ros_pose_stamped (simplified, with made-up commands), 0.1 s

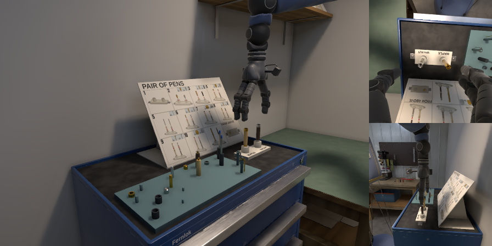R 636 -395 152, 0 0 -100, 16 99 0, 131, tips 0 -77 177, 15 76 178, -15 77 178. Base. Camera 304 400 312, 62 -75 -23, -77 -63 -2
pose: {position: {x: 0.6362, y: -0.3951, z: 0.1523}, orientation: {x: 0.081, y: 0.997, z: 0.001, w: 0.002}}
gripper: {position: 0.1308}
thumb: {thumb_x: 0.0000, thumb_y: -0.0766, thumb_z: 0.1766}
index: {index_x: 0.0152, index_y: 0.0765, index_z: 0.1783}
middle: {middle_x: -0.0152, middle_y: 0.0768, middle_z: 0.1784}
base: {forward: 0.0000, left: 0.0000, turn_left: 0.000}

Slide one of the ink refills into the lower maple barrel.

pose: {position: {x: 0.6371, y: -0.3847, z: 0.1528}, orientation: {x: 0.081, y: 0.997, z: 0.006, w: 0.004}}
gripper: {position: 0.1166}
thumb: {thumb_x: 0.0000, thumb_y: -0.0716, thumb_z: 0.1766}
index: {index_x: 0.0152, index_y: 0.0647, index_z: 0.1783}
middle: {middle_x: -0.0152, middle_y: 0.0656, middle_z: 0.1784}
